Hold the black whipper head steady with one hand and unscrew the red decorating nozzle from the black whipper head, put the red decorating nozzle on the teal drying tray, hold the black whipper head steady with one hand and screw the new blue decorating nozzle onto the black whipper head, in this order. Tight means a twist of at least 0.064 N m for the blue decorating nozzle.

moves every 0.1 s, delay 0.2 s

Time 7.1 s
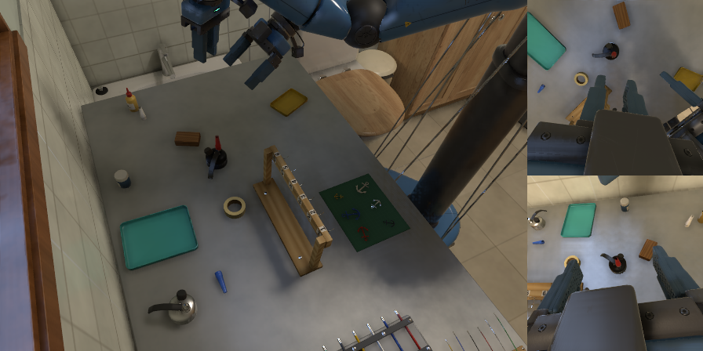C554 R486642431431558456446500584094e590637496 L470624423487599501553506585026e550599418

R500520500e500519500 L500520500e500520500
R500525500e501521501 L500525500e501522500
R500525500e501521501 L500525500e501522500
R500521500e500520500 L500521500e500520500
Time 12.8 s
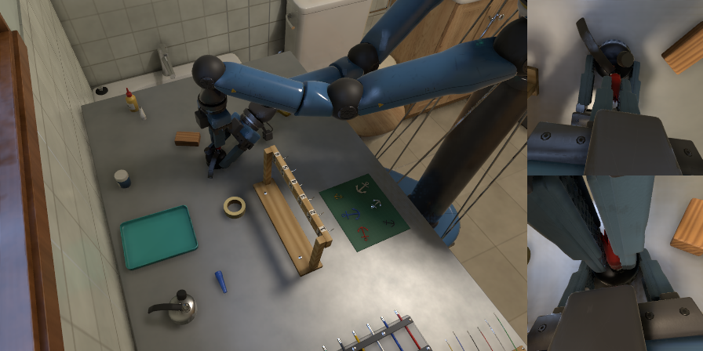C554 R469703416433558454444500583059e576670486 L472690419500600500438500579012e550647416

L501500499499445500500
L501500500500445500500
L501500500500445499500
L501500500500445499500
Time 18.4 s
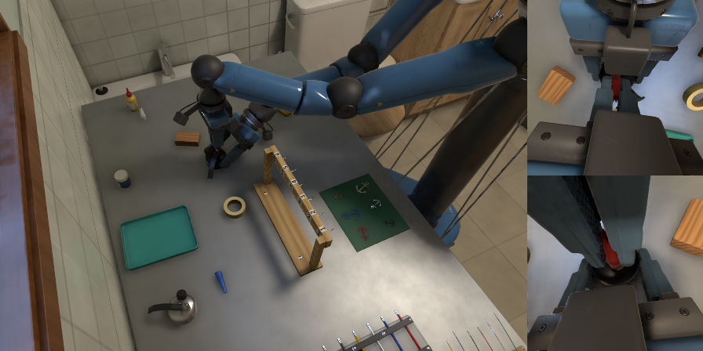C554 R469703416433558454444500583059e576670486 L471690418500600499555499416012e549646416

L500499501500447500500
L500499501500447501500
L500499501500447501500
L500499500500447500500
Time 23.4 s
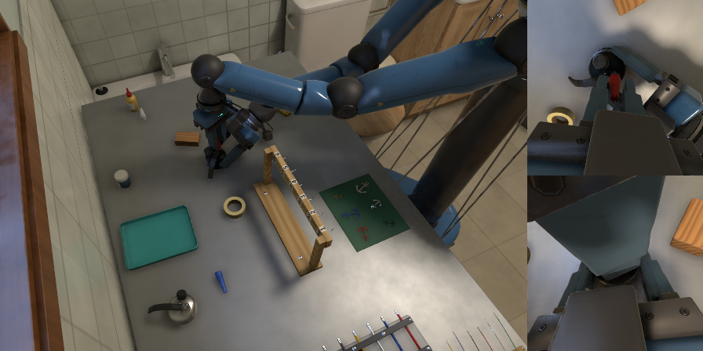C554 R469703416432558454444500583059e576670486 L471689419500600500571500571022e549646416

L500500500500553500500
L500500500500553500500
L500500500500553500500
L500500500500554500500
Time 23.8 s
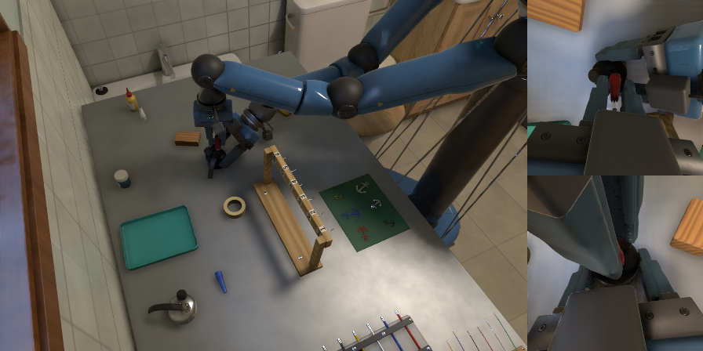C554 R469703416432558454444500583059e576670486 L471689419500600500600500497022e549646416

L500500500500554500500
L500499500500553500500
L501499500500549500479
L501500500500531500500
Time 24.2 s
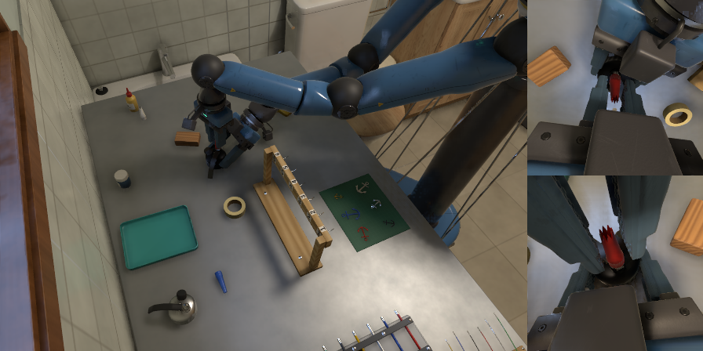C554 R469703416432558454444500583059e576670486 L471689419500600500565500424022e550646416

hold
hold
hold
L499499500500500500500
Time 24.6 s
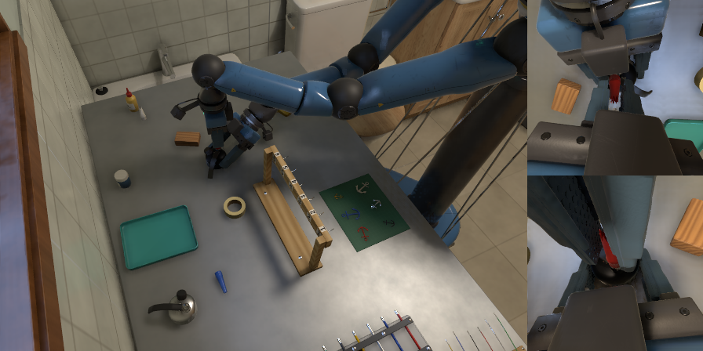C554 R469703416432558454444500583059e576670486 L471689419500600500523500403013e550646416

L499499500500496500500
L500499500500477500500
L500499500500457500500
L500499500500449500500
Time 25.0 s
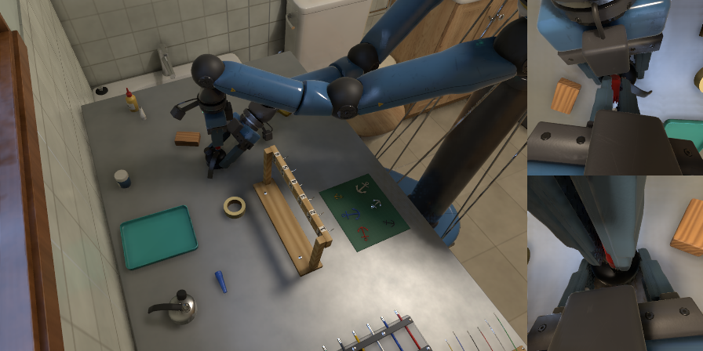C554 R469703416433558454444500583059e576670486 L471689419500600500526500403011e550646416

L500499500500447500500
L500499500500447501500
L500499500500447501500
L500500500500446500500
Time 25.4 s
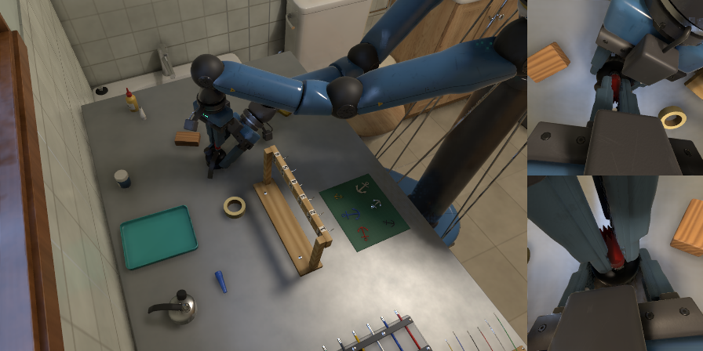C554 R469703416433558454444500583059e576670486 L471689419501600500584499445011e549645416

L500499500500446500500
L500499500500447500500
L500499500500447500500
L500499500500447500500
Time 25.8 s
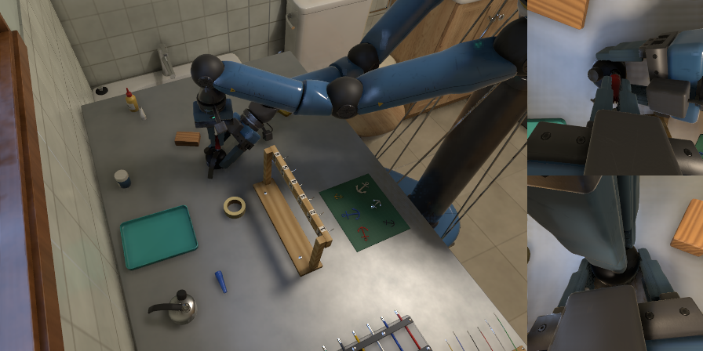C554 R469703416432558454444500583059e576670486 L471689419500600500597500524011e549646416

L501499500499447501500
L501499500499446501500
L500499500500447500500
L500499500500447500500
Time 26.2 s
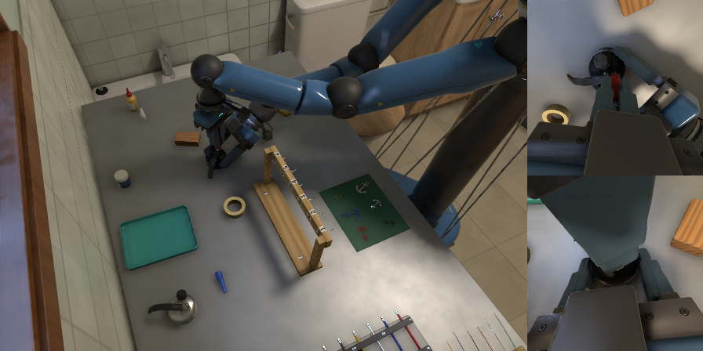C554 R469703416432557454444500583059e576670486 L471689419500600500549500587011e549646416

L500499500500446500500
L501500500500446500500
L501499500500447500500
L500499500500447500500
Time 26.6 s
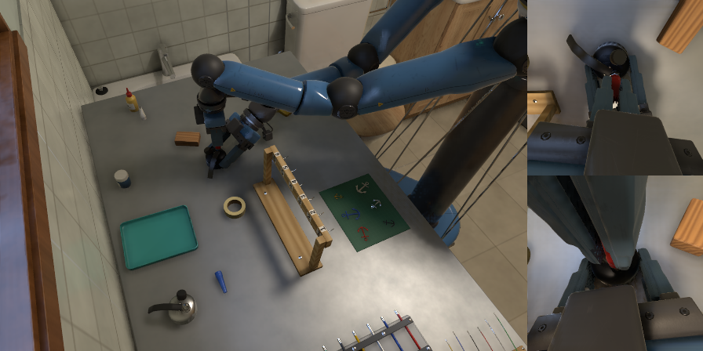C554 R469703416433558454444500583059e576670486 L471689419500600500470500595011e549646416

L500499501500447500500
L500499501500447500500
L500499501500447500500
L500499500500447500500
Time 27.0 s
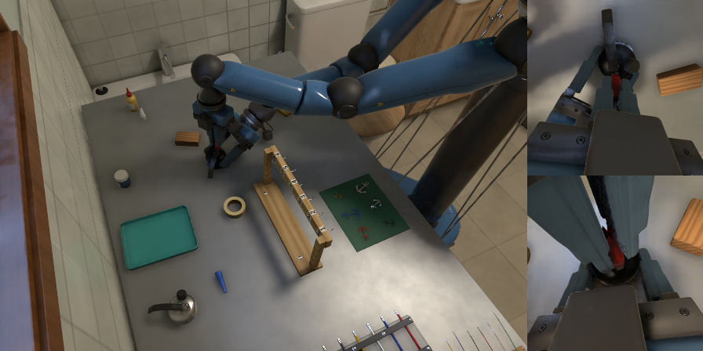C554 R469703416433558454444500583059e576670486 L471689418500600500410500543011e549646416

L500499500500446500500
L500499500500446500500
L500499500500447500500
L500499501500447500500
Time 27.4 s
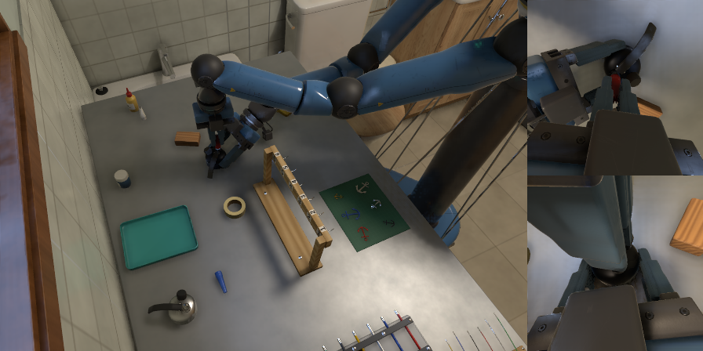C554 R469703416433558454444500583059e576670486 L471689419500600500407500463011e549646416

L500499501499450500510
L500499501499469500500
hold
hold
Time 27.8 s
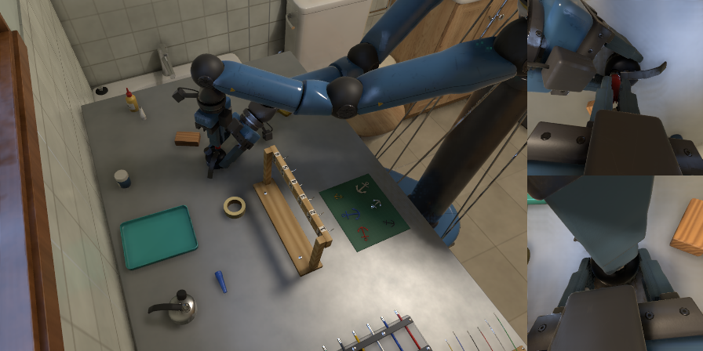C554 R469703416433558454444500583059e576670486 L471689419501600500461500408011e549645416

hold
hold
hold
hold
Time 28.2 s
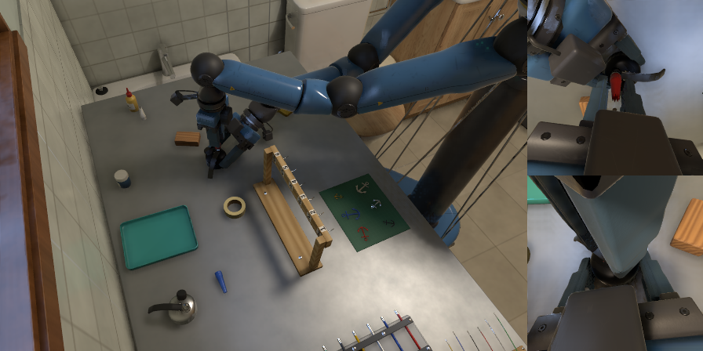C554 R469703416432558454444500583059e576670486 L471689419500600499470500405021e549645416

hold
L500500499501522500500
L500500499501545501500
L501500500500553501500
L501500501500553500500
L500500501500553500500
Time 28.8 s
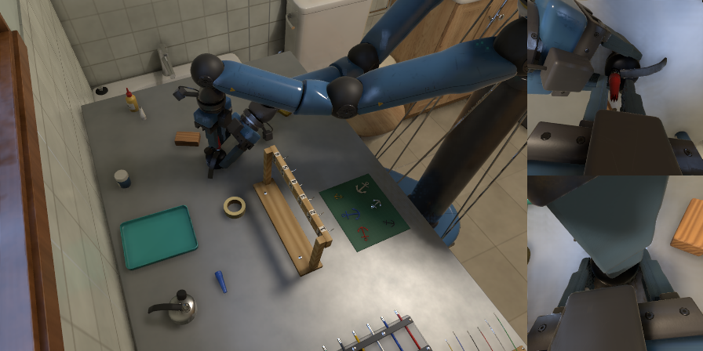C554 R469703416432558454444500583059e576670486 L471689418500600500440500420021e549646416

L499500500500554500500
L500500500500554500500
L500499499500553500500
L500500500500553500500
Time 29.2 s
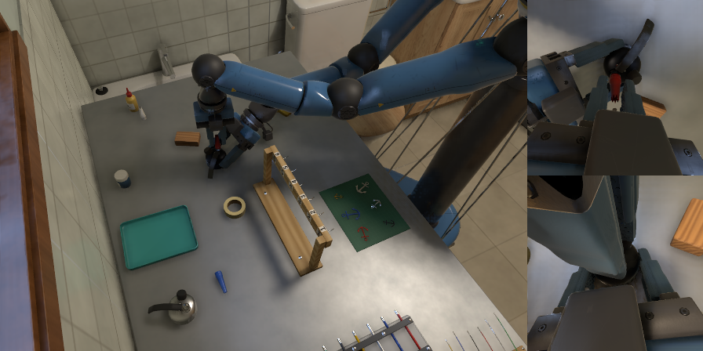C554 R469703416432558454444500583059e576670486 L471689419500600500401500490021e550646416

L500500500500553500500
L500500500500553500500
L500500500500553500500
L500499500500554500500
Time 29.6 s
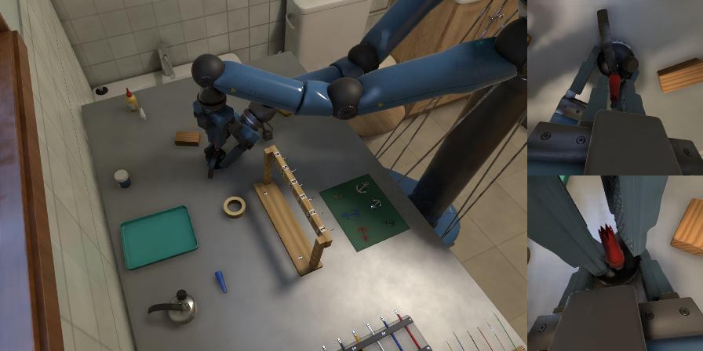C554 R469703416432558454444500583059e576670486 L471689419500600500424500566021e550646416

L500499500500554500500
L500500500500553500500
L500500500500553500500
L500500500500553500500
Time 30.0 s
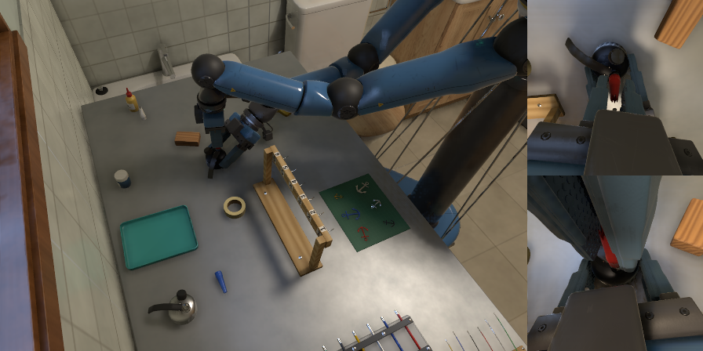C554 R469703416432558454444500583059e576670486 L471689419500600500497500600021e550646416

L501500500500553500500
L501500500500554500500
L500500500500554500500
L500500500500553500500
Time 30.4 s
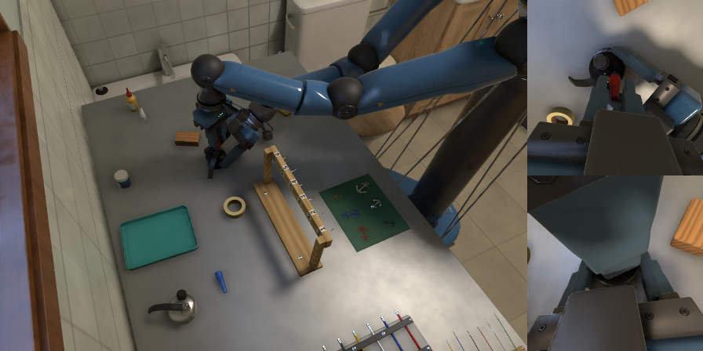C554 R469703416433558454444500583059e576670486 L471689418500600500570500571021e549646416

L500500500500553501500
L500500500500553501500
L500500500500553500500
L500500500500553500500
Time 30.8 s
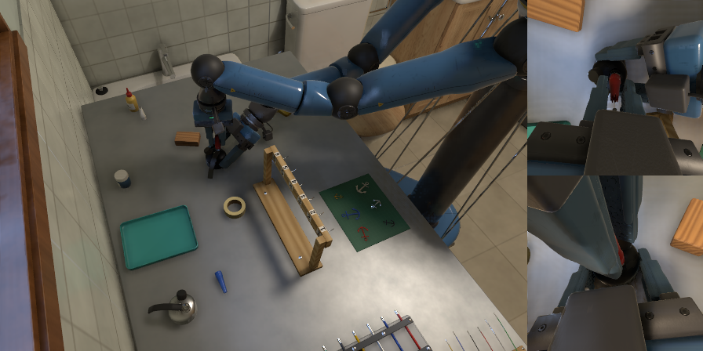C554 R469703416433558454444500583059e576670486 L471689418500600500600500496021e550646416

L500500500500553500500
L500500500500553500500
L500499500500550501479
L500500500500531501500
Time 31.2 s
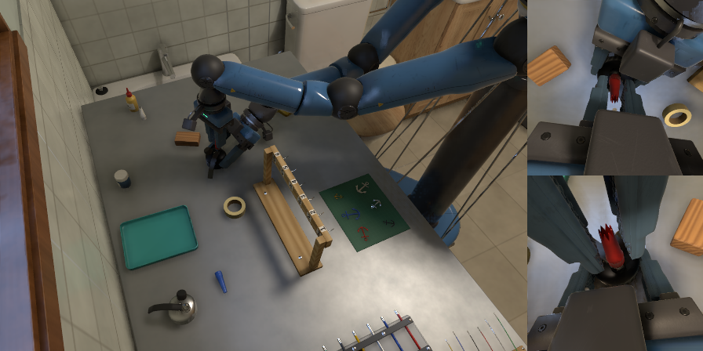C554 R469703416432558454444500583059e576670486 L471689418500600500566500425021e549646416

L501500500500511500500
hold
L500499500500496500500
L500499500500476500500
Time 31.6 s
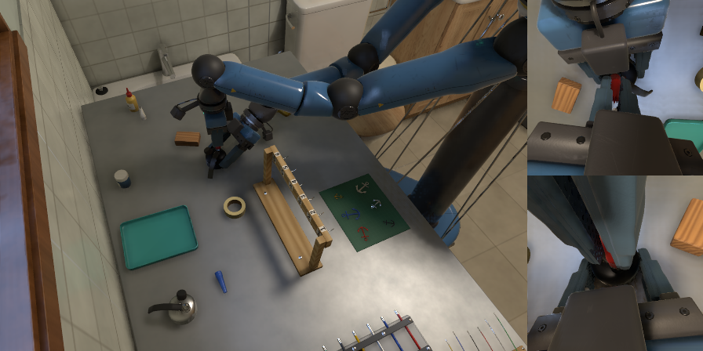C554 R469703416432558454444500583059e576670486 L471689418500600500523500403012e550646416

L500499500500456500500
L500499500500448500500
L500499500500447500500
L500499500500447500500
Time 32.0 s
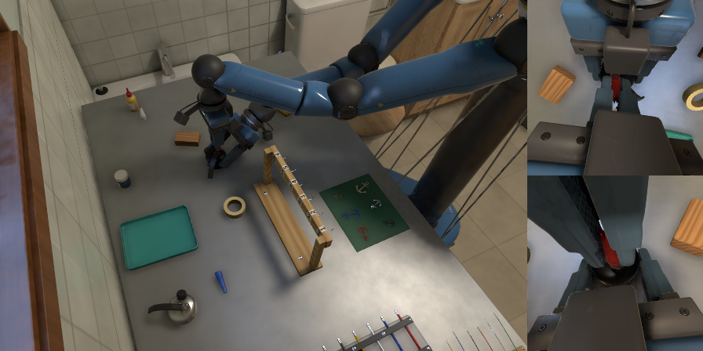C554 R469703416433558454444500583059e576670486 L471689418500600500555500417012e550646416

L500499500500447500500
L500499500500447500500
L500499500500447500500
L500499500500446500500
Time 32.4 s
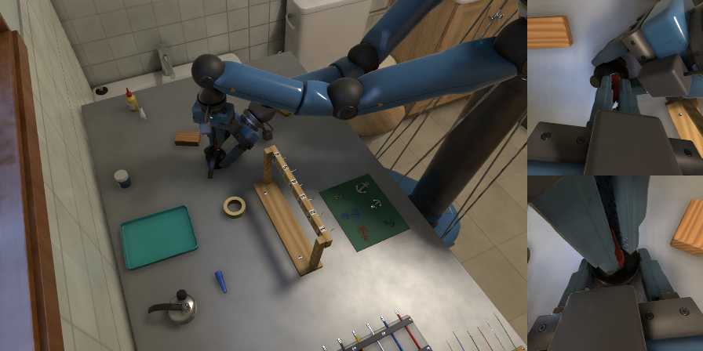C554 R469703416432558454444500583059e576670486 L471689418500600500599500483012e550646416

L500499500500446500500
L500499500500447500500
L500499500500447501500
L500499500500447501500
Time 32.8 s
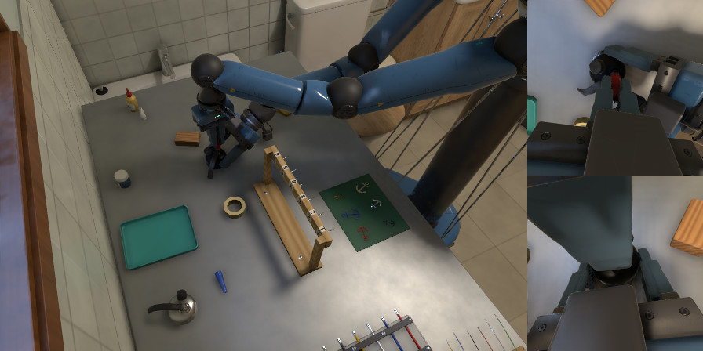C554 R469703416432558454444500583059e576670486 L471689418500600500579500561012e549645416

L500499500500447500500
L500499500500446500500
L500499500500446501500
L500499500500447501500
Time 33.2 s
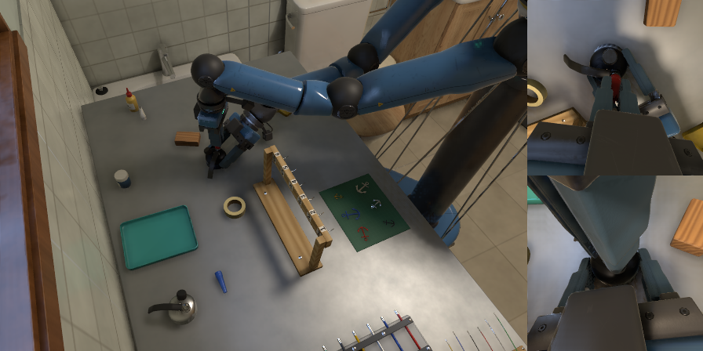C554 R469703416433558454444500583059e576670486 L471689418500600500510500599012e549645416

L500499500500447500500
L500499500500447500500
L500499500500447501500
L500499500500446501500
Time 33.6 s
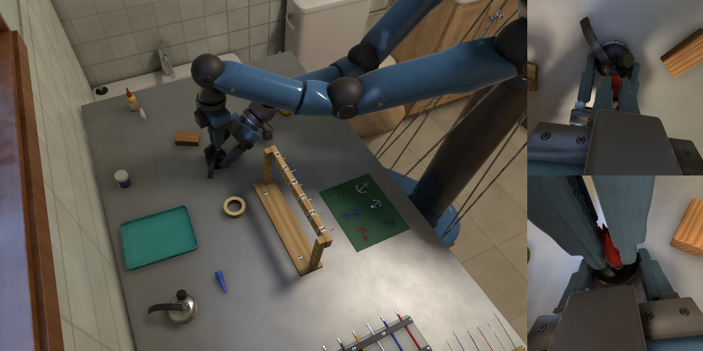C554 R469703416432558454444500583059e576670486 L471689418500600500434500575012e549645416

L500499500500446500500
L500499500500447500500
L500499500500447501500
L500499500500447501500
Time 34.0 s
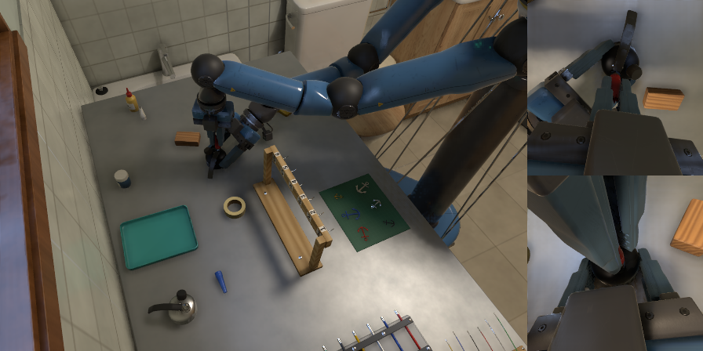C554 R469703416432558454444500583059e576670486 L471689418500600500400500503012e549645416

L500499500500447500500
L500499500500446500500
L500499500500450500510
L500499500500470500500
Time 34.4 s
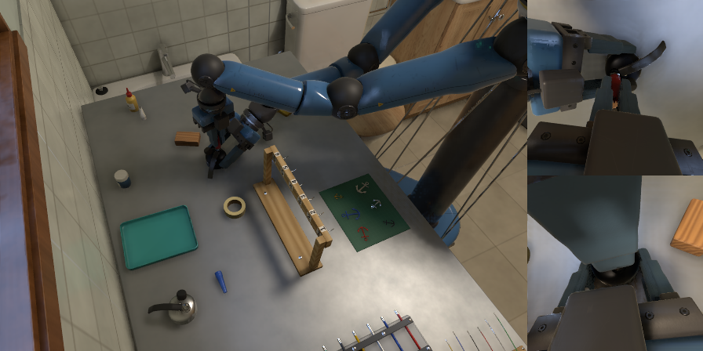C554 R469703416432558454444500583059e576670486 L471689418500600500429500429012e549646416

L500499500499490501500
hold
L501499500500500500500
L501500500
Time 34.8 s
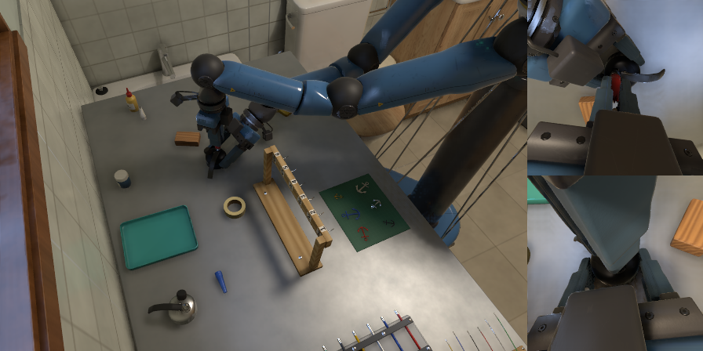C554 R469703416433558454444500583059e576670486 L471689418500600500470500405012e549646416

hold
hold
L500500500500524500500
L500500500500548500500
L500500500500555500500
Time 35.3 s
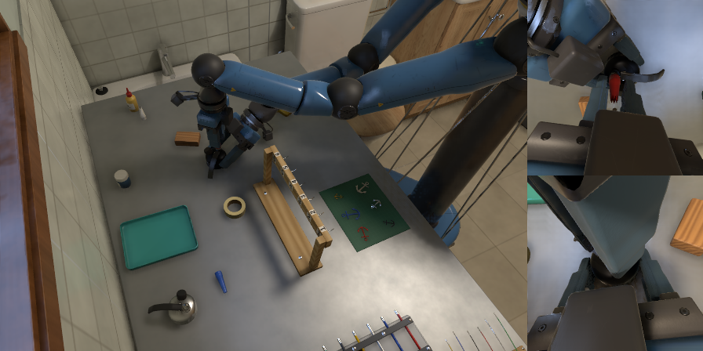C554 R469703416432558454444500583059e576670486 L471689418500600500470500405022e550646416

L500500500500556500500
L500500500500556500500
L500500500500556500500
L500500500500556500500
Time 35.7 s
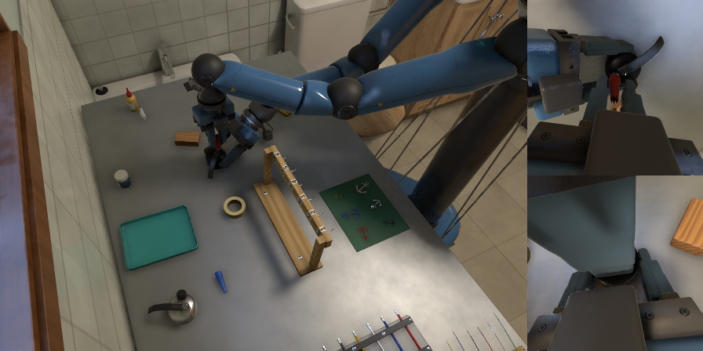C554 R469703416432558454444500583059e576670486 L471689418500600500411500454022e550646416

L500499500500556500500
L500499500500557500500
L500500500500557500500
L500500500500556500500
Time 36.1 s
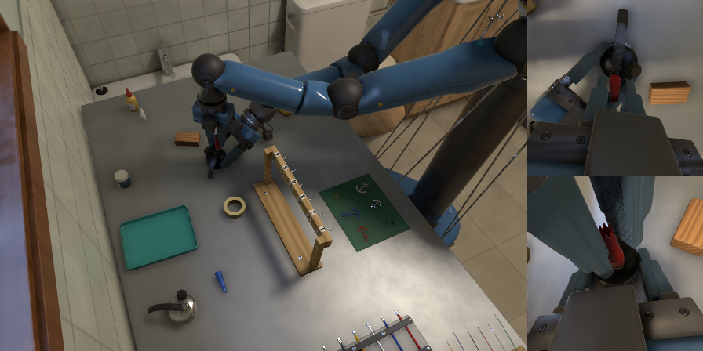C554 R469703416432558454444500583059e576670486 L471689418500600500407500537022e550646416

L500500500500556500500
L500500500500556500500
L500500500500556500500
L500500500500556500500
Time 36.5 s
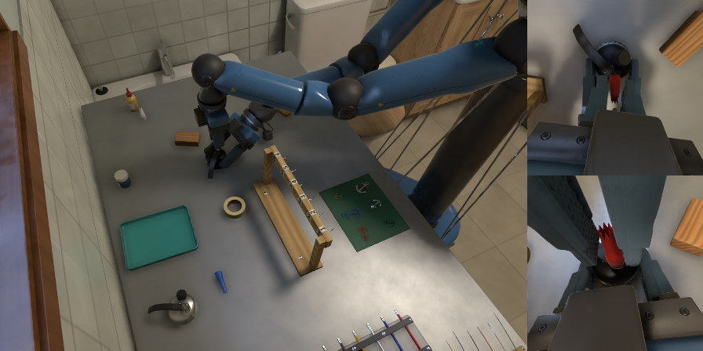C554 R469703416432558454444500583059e576670486 L471689418499600500469500595022e550646416

L500499500500556500500
L500499500500556500500
L500500500499556500500
L500500500499556500500
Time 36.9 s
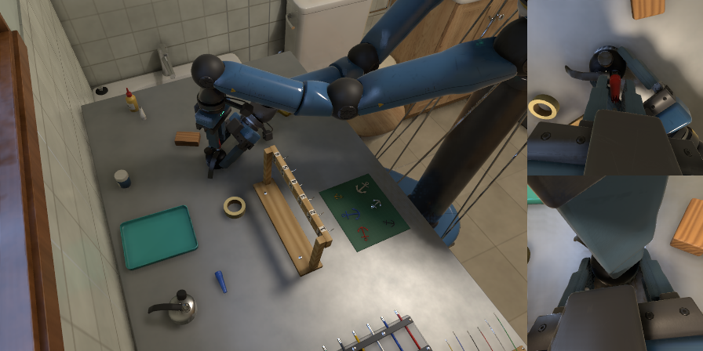C554 R469703416432558454444500583059e576670486 L471689418500600501551500586022e550646416

L500500501500556500500
L500500500500556500500
L500500500500556500500
L500500500500556500500
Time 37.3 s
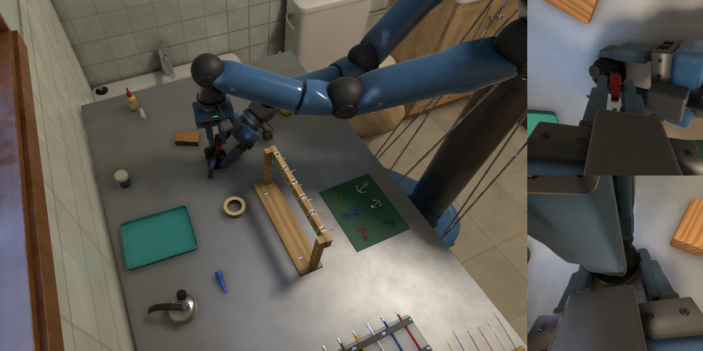C554 R469703416432558454444500583059e576670486 L471689418500600500599500517022e549645416

L500500500500552500478
L500500500500532500500
L500500500500511500500
hold
